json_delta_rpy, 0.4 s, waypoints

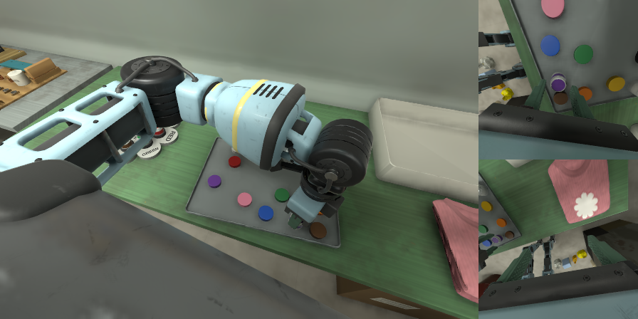R 394 -303 1083, 0 0 -100, 0 -100 0, 110. L 388 -20 909, 0 0 -100, 95 -30 0, 47. Base. Head 25 52. Camera 177 32 1317, 56 26 -78, 42 -91 0

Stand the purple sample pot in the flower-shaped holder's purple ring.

{"right": {"position": {"x": 0.3, "y": 0.2, "z": -0.2}}, "left": {"position": {"x": 0.5, "y": -0.5, "z": -25.7}}}
